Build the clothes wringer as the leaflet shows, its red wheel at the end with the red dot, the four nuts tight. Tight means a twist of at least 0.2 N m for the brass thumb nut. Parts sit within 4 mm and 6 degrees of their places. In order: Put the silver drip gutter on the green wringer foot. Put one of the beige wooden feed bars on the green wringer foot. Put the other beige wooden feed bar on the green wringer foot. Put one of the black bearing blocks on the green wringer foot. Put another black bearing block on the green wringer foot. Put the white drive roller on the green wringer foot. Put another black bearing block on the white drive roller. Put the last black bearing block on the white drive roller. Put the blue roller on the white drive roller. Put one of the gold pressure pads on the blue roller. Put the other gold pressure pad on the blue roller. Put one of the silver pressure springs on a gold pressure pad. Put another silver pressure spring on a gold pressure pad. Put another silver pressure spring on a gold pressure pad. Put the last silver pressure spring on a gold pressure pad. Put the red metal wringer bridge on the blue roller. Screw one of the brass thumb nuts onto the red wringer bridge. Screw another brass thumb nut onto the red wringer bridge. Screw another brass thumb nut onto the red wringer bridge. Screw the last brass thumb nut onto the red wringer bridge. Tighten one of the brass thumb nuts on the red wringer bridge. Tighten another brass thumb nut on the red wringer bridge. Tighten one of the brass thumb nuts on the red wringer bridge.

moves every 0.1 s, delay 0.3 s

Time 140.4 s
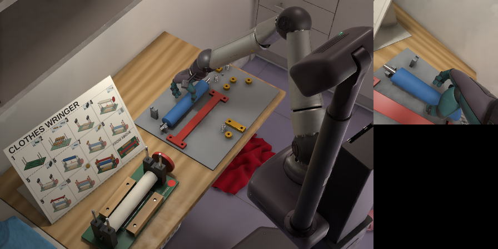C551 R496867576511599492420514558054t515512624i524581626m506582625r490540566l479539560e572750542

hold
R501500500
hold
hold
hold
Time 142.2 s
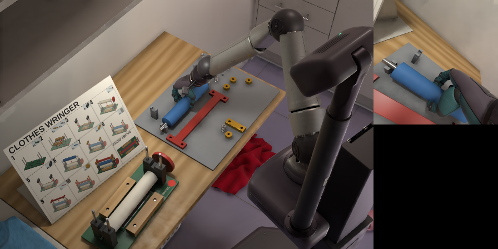C551 R496873576511599492420514558038t515521624i523574625m506574625r490540563l479539557e569752543

R486442464t504538486i498480495m500482494r500501497l500501498
R482446454t504536487i499481495l500501498
R479452446500499500500i499482496m500483495
R477458442t504535488r499501499l500501499
R477461440t504534489l500501499
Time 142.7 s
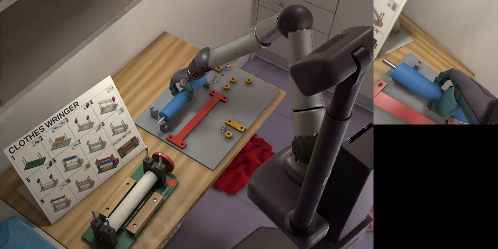C551 R493858571511599492420514558038t515521624i523574625m506574625r490540559l479540553e573744537

R476463439500499500500t504533489i498483496m499484494r500501499e489476464
R477463438t503532489r500501499e490479465
R477464438t503531490m499484495e491481466
R476463439500499500500t503532490r500501499e492485469
R476464439t504534489i498482496m499483495e492487472
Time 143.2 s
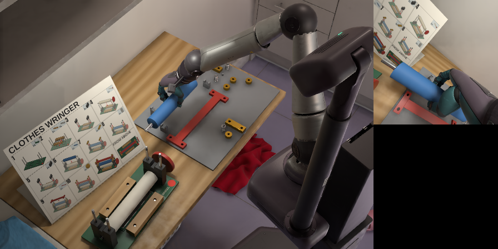C551 R484841548511599492419513557038t515521624i524574625m507575625r490542557l478542551e571732523

R476464439500498500500e492489474
R477463439e492491476
R477463439e491493478
R477463438e489495480
R477464438499499500500t502532489i499482496m500484494e487498483
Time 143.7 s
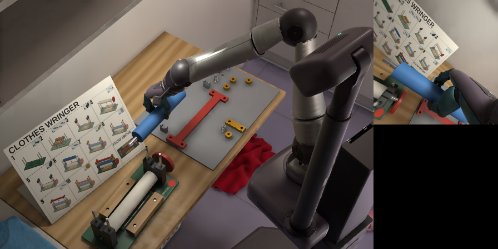C551 R474827524511599493418514556038t516521624i523575625m506575625r490543556l478542551e567725510

R476464438e484500485
R476470437500499500500e478502487
R476479436500499500500e472505488
R477500438e464510490
R479521444500499500500e458515491
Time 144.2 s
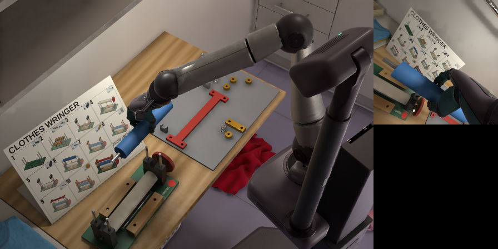C551 R464813499512599492418514555038t516521624i524575625m507575625r490543556l478542551e563723501

R484542455500499500500e456519493
R488555466e457521494
R493562478500499501500e461522495
R497563486e464522496
R499557492e469520496
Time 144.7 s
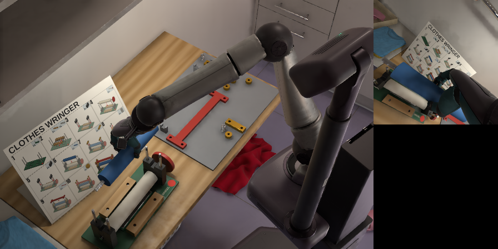C551 R454815475512599493417514554038t515521624i524575625m507575625r490543556l478542551e549727498

R501548496e473518497
R501537498e479515497
R502527499e484512498
R502517500e490508498
Re494505498
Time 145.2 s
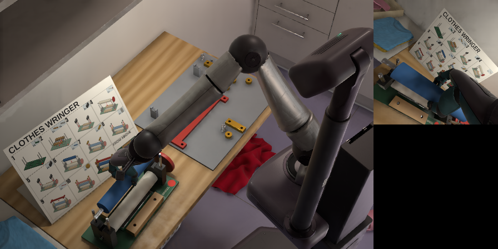C551 R452840469512599493417514553038t515521624i524575625m507575625r490543556l478542551e535735496

R502502500
R501499500500500500500
hold
R501498500
hold
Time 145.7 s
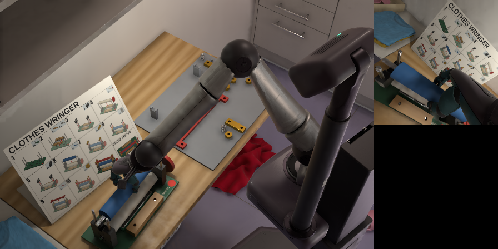C551 R452848469512599493417514553038t515521624i524575625m507575625r490543556l478542551e531738496

hold
hold
hold
R502497501
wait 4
R502505500
R503512500499500501500
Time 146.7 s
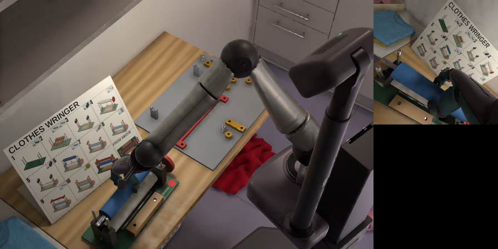C551 R452848469512599493417514553038t515521624i524575625m507575625r490543556l478542551e531738496

R503520500
R502522499
R502520499
R501516499
R502510499
hold
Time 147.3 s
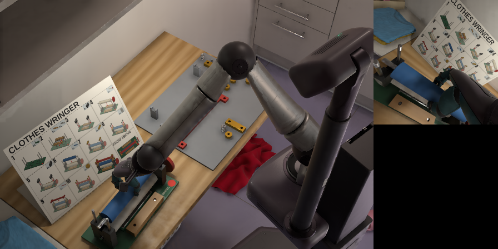C551 R452854469511599492416514553038t515521624i524575625m507575625r490543556l478542551e529740496

hold
hold
R501500500t502525493i499487497m499487496
Rt501509499i499495500m500495499
Rt500499500i500501500m500501500
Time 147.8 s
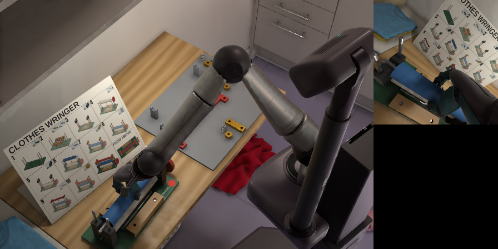C551 R452858469511599492416514553039t515521624i524575625m507575625r490543556l478542551e526743495

Rt500497500i500503500m500503500
R502500500t500496500i500505500m500505500
Rt500494500i500506500m500506500r500498504l500500503
Rt500496500i500502500m500502500r500499504l500499503
Rt500498500i500499500m500499500r500498507l501498506
R501497500t500501500l500499503
R501486500t500501500r500500503l500500503
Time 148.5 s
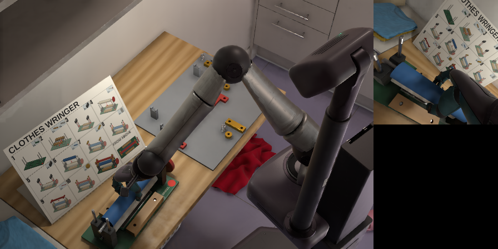C551 R452859469511599492416514553051t515514624i524581626m507581625r490542558l478541553e526743495

R502475501r500500502l500500502
R502475501r500500502
hold
Rr500500502l500500501
Rr500500501
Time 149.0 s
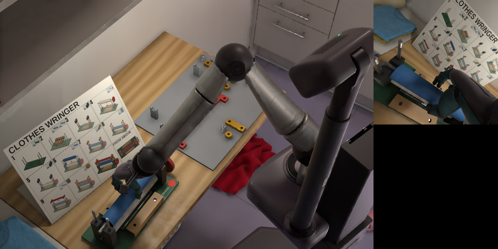C551 R452855469511599492416514553050t515514624i524579626m507579625r490541564l478540558e528741496

hold
Rl501499501
R503487502t500488500i500512500m499512500
R505466506t500482500i500518500m499518500
R510448515500500501500t500485500
R517441526501500501500m500507500e546469506
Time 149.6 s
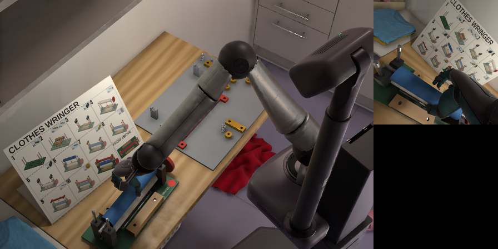C551 R452852469511599492416514553050t515514624i524579626m507580625r490540566l479539560e530740496

R525449538501500501500
R531463549501501501500
R535479557501501502500
R538493561501501502500
R539504562501501502500
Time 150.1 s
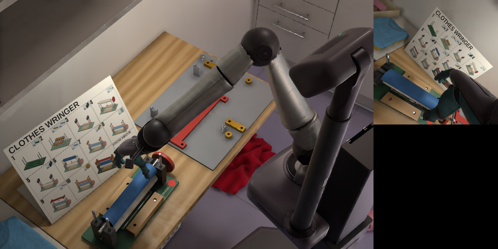C551 R456835476510599492416512553085t515497625i524597626m506597625r490540566l479539560e543730498

R541510561501501501500
R543513559502501501500
R546514557502501502500e528492499
R549515555502501502500e526492496
R552515553501501502500e525493496
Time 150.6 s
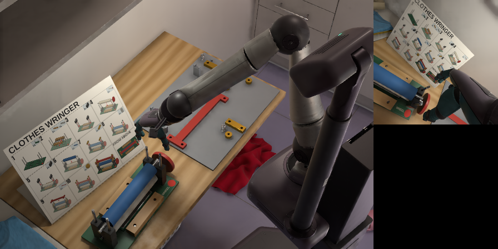C551 R471831500507600494417510555085t515497625i524597626m506597625r490540566l479539560e561723502

R555515550501501502500
R557515547502501502500
R559515544
R561515540502502501500
R562515537501502501500e505496488
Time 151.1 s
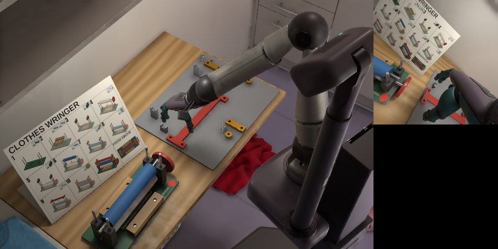C551 R492838525505600496417506556085t515497625i524597626m506597625r490540566l479539560e572720501

R562515533501501502500e497497487
R561517531501501502500e495500496
R560521531e495504510
R559527531502501501500e494509525
R554534528502501501500
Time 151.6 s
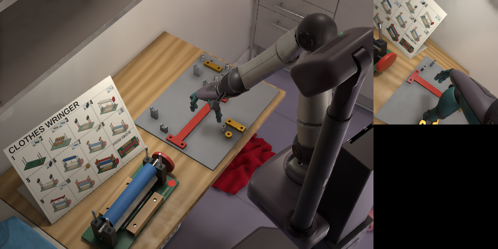C551 R516845540503600497418504557085t515497625i524597626m506597625r490540566l479539560e576719498

R546538523502501501500
R534540517
R524538512
R514533507
R507526503
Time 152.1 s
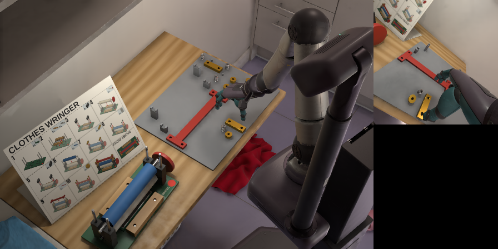C551 R537857552500600499419501558085t515497625i524597626m506597625r490540566l479539560e573723507

R503517500
R502511499
R501506499
hold
R500502499
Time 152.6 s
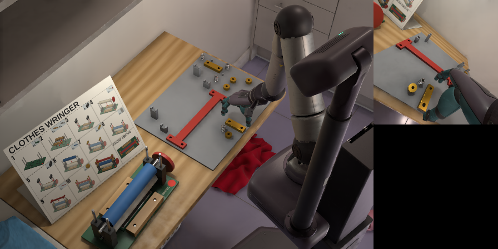C551 R541869554500600500419501558085t515497625i524597626m506597625r490540566l479539560e567731521

hold
hold
R501500500
hold
hold
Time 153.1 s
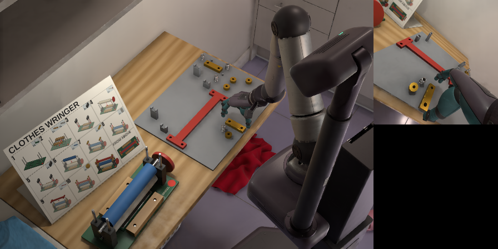C551 R541870554500600500419501558085t515497625i524597626m506597625r490540566l479539560e566733522

hold
hold
hold
R500500499
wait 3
R500508498e486508505
R500516498500501501500e475516509
R500521498e470521512
R501520499e473521512
R501513500501500500500e482514508
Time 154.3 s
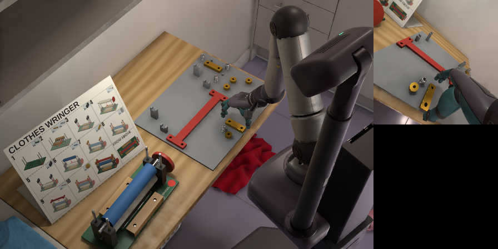C551 R541871554500600500419500558085t515497625i524597626m506597625r490540566l479539560e565733523

hold
hold
R501500499
R501500499
hold
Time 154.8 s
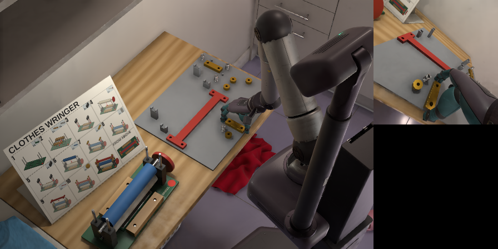C551 R541878554500600500419500559085t515497625i524597626m506597625r490540566l479539560e556740527

Rt500510500i500490500m500490500
Rt500510501i500496501m500495500r500500499l500500499
Rt501526500i499489501m500487499r500500497l500500498
Rt502540495i499481500m500481498l501500497
Rt503543492i499477498m500478496r500500497
R500499500i499477498m500478496r500500497l501501497e496500498
R500492499t503542491m499478496r500500497e494494490
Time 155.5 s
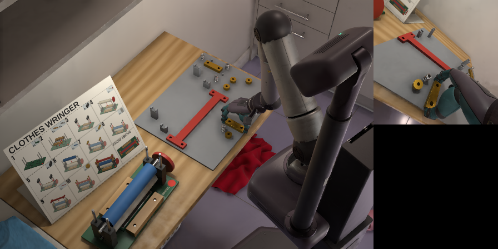C551 R541878554500600500419500559072t515505625i524592626m506592625r490540565l479539559e555740527

R499479499r500500497l500500498e500484479
R495464495t502543491r500500497l500500498
R489451490
R480444482500499500500r499501498l500501498
R470444475
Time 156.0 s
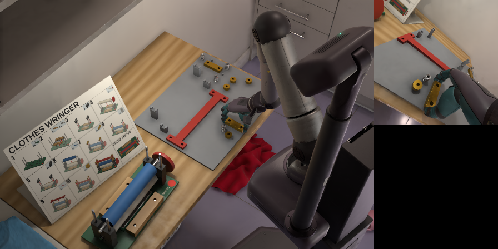C551 R541876554500600500419500559069t516506625i524590626m506590625r491540560l479540555e554739524

R462449468
R455456463500499500500r500501498l500501499
R451463460500498500500
R448469458
R447473456t503542492i498478499r500502499l500501499
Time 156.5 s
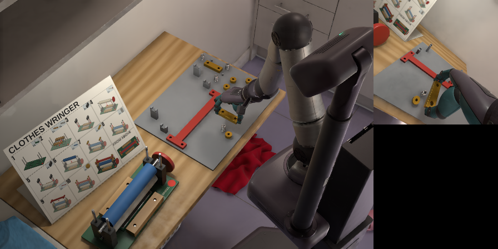C551 R532856547500600500419500558069t515506625i524590626m506590625r490541558l479541552e564723501

R446476455499499500500
R446477454499498500500
R447479455
R447478456500498501500
R447478456e489501475
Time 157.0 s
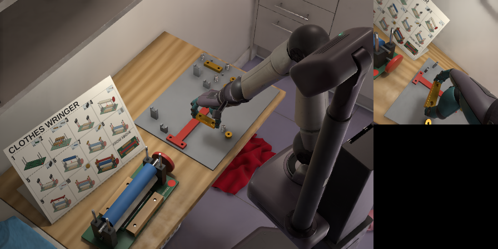C551 R513844532500600501418500557069t515506625i523590626m506590625r490543556l478542551e570717484

R447478456500498501500
R448479457
R452482460
R458486465
R466492471
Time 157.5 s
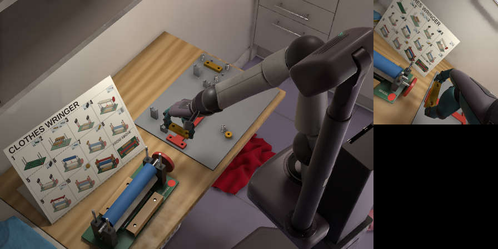C551 R489835513500600500416500555069t515506625i523590626m506590625r490543555l478542551e567717475

R475499479e483506490
R484504486e484506490
R493506492500499500500
R498505497
R501504499
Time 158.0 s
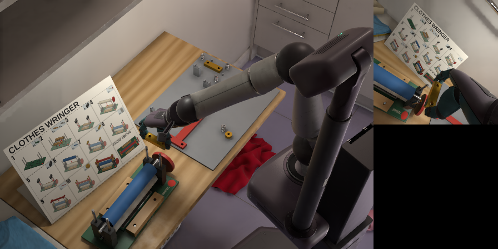C551 R472830499500600500416500554069t515506625i523590626m506590625r490543555l478542551e561719471

hold
R501501500
hold
hold
hold
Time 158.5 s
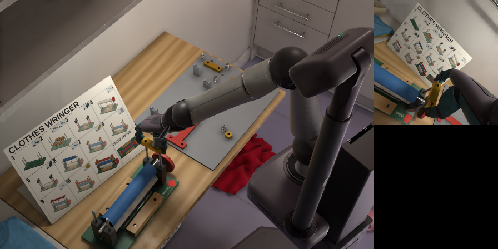C551 R470833497500600500415500553069t515506625i523590626m506590625r490543555l478542551e557720469

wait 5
R502499500
hold
hold
R502499500
R502501500501500500500
R502503499501500499500
R502505499t502542492
R501506499501500499500
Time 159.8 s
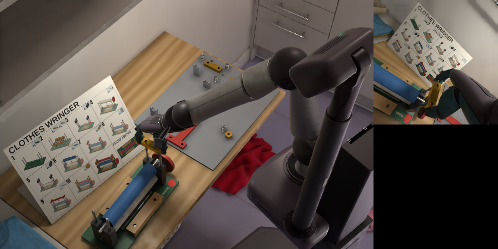C551 R470833497500600500415500553069t515506625i523590626m506590625r490543555l478542551e557720469

R501506499501500499500
R501506499
R501505500
R502505500
R502506500
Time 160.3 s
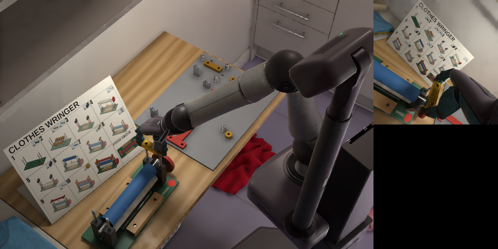C551 R470836497502600501415501553069t515506625i523590626m506590625r490543555l478542551e555721468

R502506500
R501506500
R501505500
R501505500
R502506500
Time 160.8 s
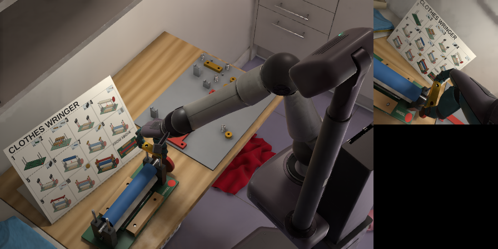C551 R470838497502600501415501553069t515506625i523590626m506590625r490543555l478542551e553722466

R502506500
R502505500
hold
hold
hold
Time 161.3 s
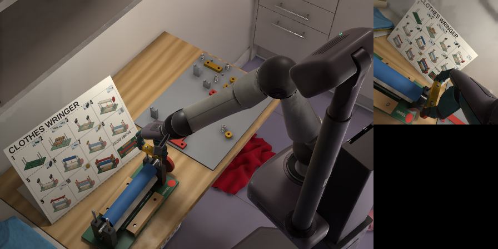C551 R470841497502600501415501553069t515506625i523590626m506590625r490543555l478542551e551723465

R501508500
R501517500
R501526500
R501528500
R501525500
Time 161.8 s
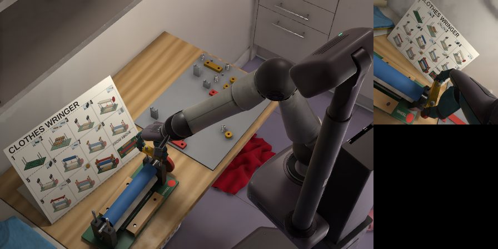C551 R470843497502600501415501553069t515506625i523590626m506590625r490543555l478542551e549724464

R501519500
R501511500
hold
hold
hold
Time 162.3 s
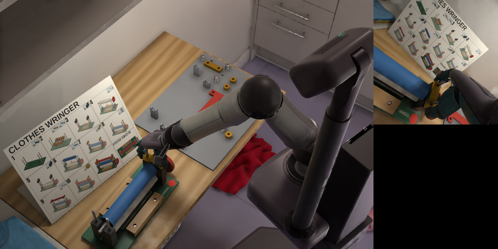C551 R470853497502600501415501553069t515506625i523590626m506590625r490543555l478542551e540730456

R501500500t501533496i499483500m500484499
Rt500511500i500494500m500494500
Rt500499500i500501500m500501500
Rt500497500i500503500m500503500
R502500500i500503500m500503500
Rt500499500
R502498500t500498500i500499500r500499501l500499501
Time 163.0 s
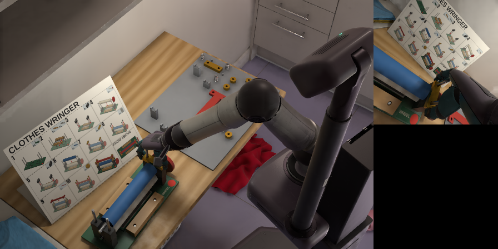C551 R470854497502600502416501554072t515504625i523591626m506591625r490543555l478542551e538732454

R501487500i500499500r500498504l500498503
R501474500t500498500i501500500l501498505
R501457500i500501500l501499503e536473532
R501446500r500500502
R501443500r500500502l500500502
R501446500
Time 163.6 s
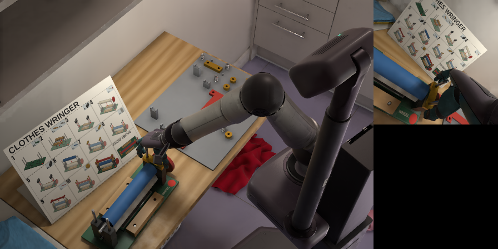C551 R470850497502600501416501554079t515500625i524593626m506594625r490541559l478540554e541729457

R501455500r500500502
R502466499r500500502l500500502
R502479499r500500502
Rr500500502
R501496500r500500502l501500501
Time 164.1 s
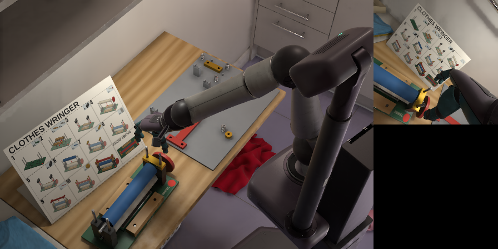C551 R470829497502600502416501554079t515500625i523594626m506594625r490541562l478540557e558719470

hold
Rr500499501
Rr500499501l500499501
R501499501
R499498504501500501500
R495497509502501502500
R490496517502501504500
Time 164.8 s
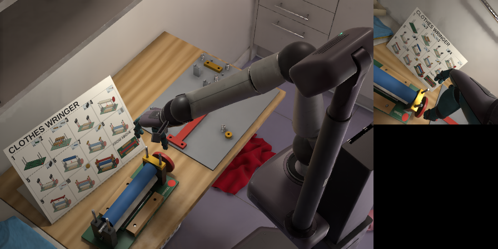C551 R470825497502600502416501553079t515500625i523594626m506594625r490540566l479539559e562718472

R484494525503501506500
R480493534504501507500e486505508
R476492543505501509500e484506512
R474491550505501510500e482507517
R473490557505501511500e480508520
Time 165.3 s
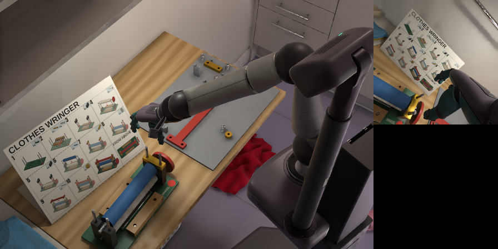C551 R467824501498600504416497554079t515500625i523594626m506594625r490540566l479539560e560719472

R474490563505500511500e479510524
R477492569504499511500e479511529
R481494574503498510500e481513534
R487495578503497509500e483514538
R494497582502497509500e486516542
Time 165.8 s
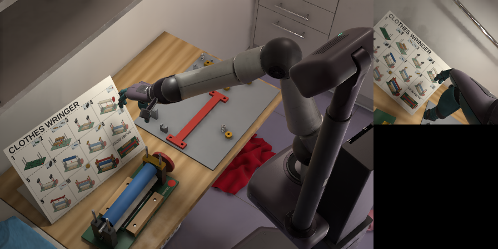C551 R454821524484598511418481554079t515500625i523594626m506594625r490540566l479539560e553721479

R503498585501496507500e490517546
R513500589500495505500e495519549
R524501591499494502500e501520552
R537503592499494500500e508521554
R551505592498495497500e515521555
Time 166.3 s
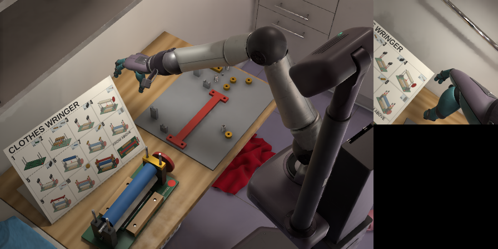C551 R450820556472595513419470550079t515500625i523594626m506594625r490540566l479539560e547727495

R566509589497496493500e521521554
R578512585496498490500e525520551
R589515578495500487500e529520547
R596516571494502485500e531520542
R600517562493504484500e531519537
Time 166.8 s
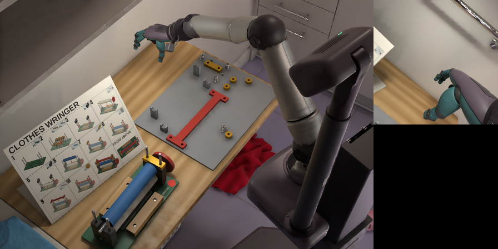C551 R467822593475596508414474544079t515500625i523594626m506594625r490540566l479539560e550735516

R600516553493506484500e531518532
R597515544493507484500e529516527
R590513535493507485500e527514523
R579510527494507487500e523513519
R566508519495506489500e519510514
